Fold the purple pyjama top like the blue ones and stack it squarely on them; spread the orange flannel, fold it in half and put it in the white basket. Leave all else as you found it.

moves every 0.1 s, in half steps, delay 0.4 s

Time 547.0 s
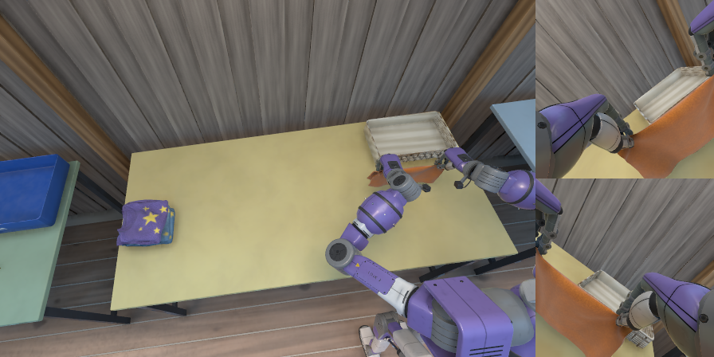C560 R652740397495595530483469594000t517539625i522552626m507551626r487547622e728713331 L599740393500595531500531405000t518461625i522446627m506448626r487453622e546727306

R501494504
L500500500
hold
hold
L500500500
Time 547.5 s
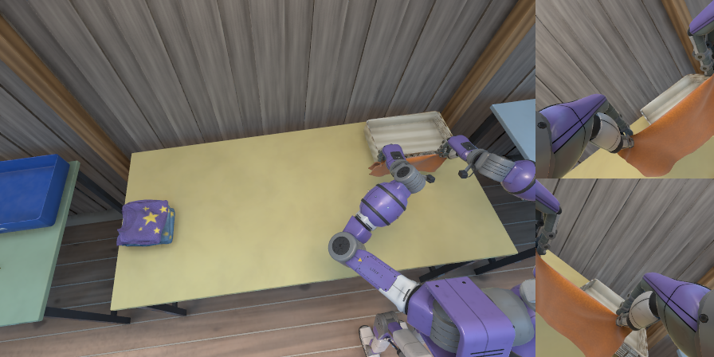C560 R652732403493594533481466592000t517539625i522552626m507551626r488547622e727709333 L599732398499594534502534406000t518461625i522446627m506448626r487453622e548724311

hold
hold
hold
hold
hold
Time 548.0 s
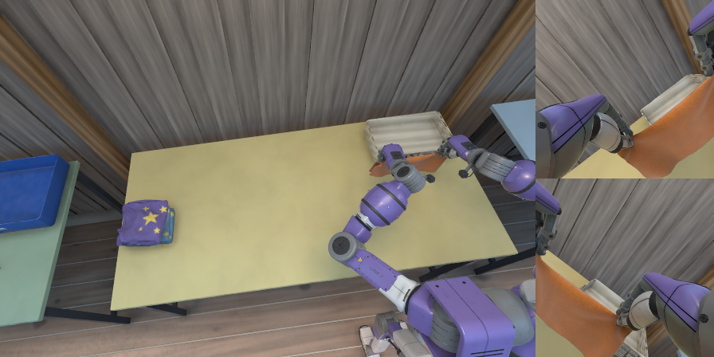C560 R652731403493594534481466592000t517539625i522552626m507551626r487547622e727709333 L599732398499594534502534406000t518461625i522446627m506448626r487453622e548724311

hold
hold
hold
hold
hold
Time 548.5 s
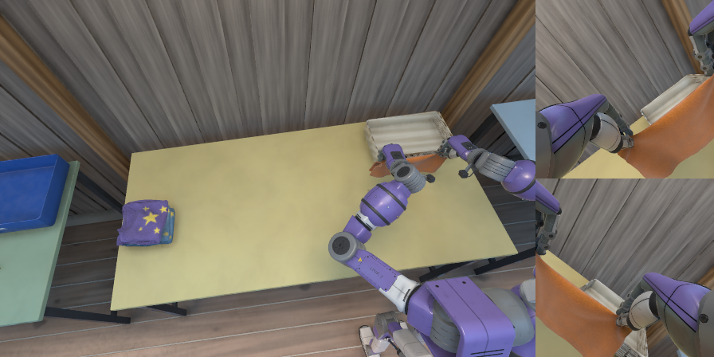C560 R652731403493594534481466592000t517539625i522552626m507551626r487547622e727709333 L599731398499594534502534406000t518461625i522446627m506448626r487453622e548724311

hold
hold
hold
hold
B501498500
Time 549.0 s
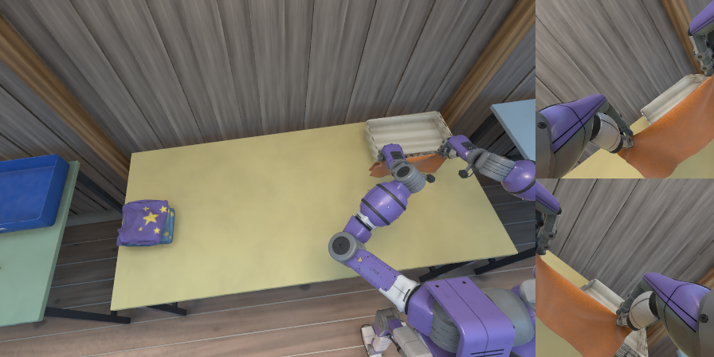C560 R652731403493594534481466592000t517539625i522552626m507551626r487547622e727709333 L599731398499594534502534406000t518461625i522446627m506448626r487453622e548724311

B506492500
B513484500
B517479500
R504504504499500501500 B515480500
B510487500
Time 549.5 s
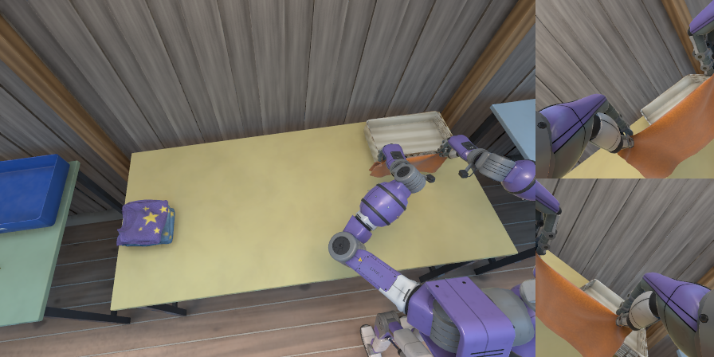C560 R652731404493594534481466592000t517539625i522552626m507551626r487547622e727709333 L600731398499594535502535406000t518461625i522446627m506448626r487453622e549724311

hold
B500500500
R496498499 B500500500
B501498500
B502497500
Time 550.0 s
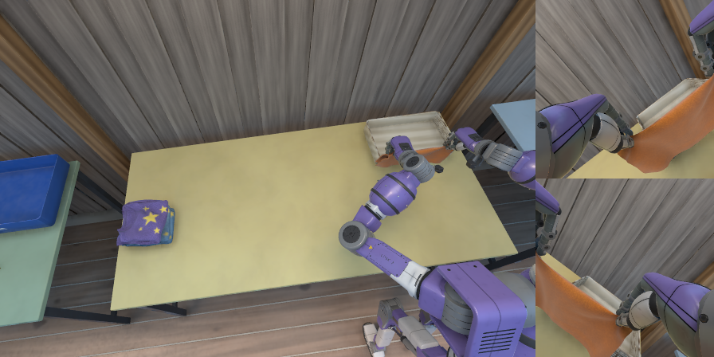C560 R660732412493594533481466592000t517539625i522552626m507551626r487547622e736710341 L608732406499594534502534406000t518461625i522446627m506448626r487453622e557724319

B503496500
B503496500
B504495500
B504494500
B505494500
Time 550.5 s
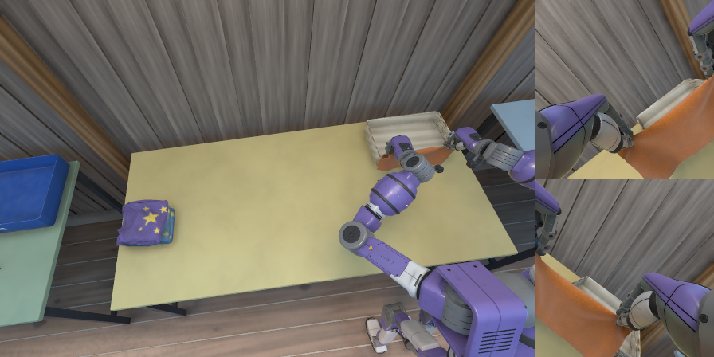C560 R661732412493594533481466592000t517539625i522552626m507551626r487547622e736710342 L609731406499594534502534406000t518461625i522446627m506448626r487453622e557724319

B505494500
B505493500
B506492500
B506492500
B506492500
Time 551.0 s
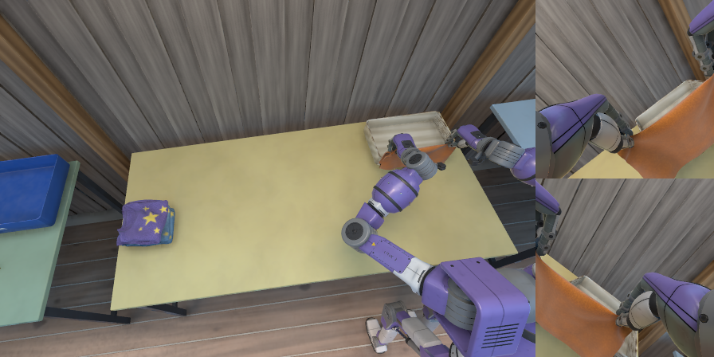C560 R663731415493594533481466592000t517539625i522552626m507551626r487547622e739710344 L611731409499594534502534406000t518461625i522446627m506448626r487453622e560724322

B506492500
B507492500
B507491500
B507491500
B506491500
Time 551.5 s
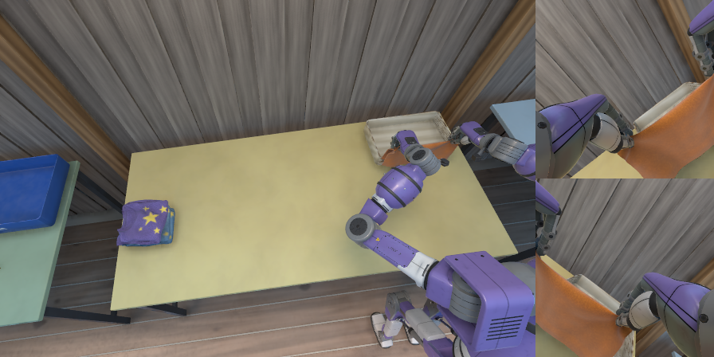C560 R667731418493594533481466592000t517539625i522552626m507551626r487547622e742710348 L615732413499594534502534406000t518461625i522446627m506448626r487453622e564724325

B506492500
B506492500
B507492500
B506492500
B506492500
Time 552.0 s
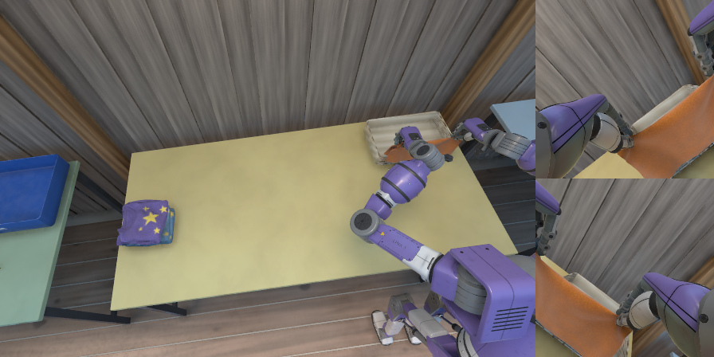C560 R671732422493594533481466592000t517539625i522552626m507551626r487547622e746710352 L619732417499594534502534406000t518461625i522446627m506448626r487453622e568724329

B505493500
B505494500
B505494500
B504495500
B504495500
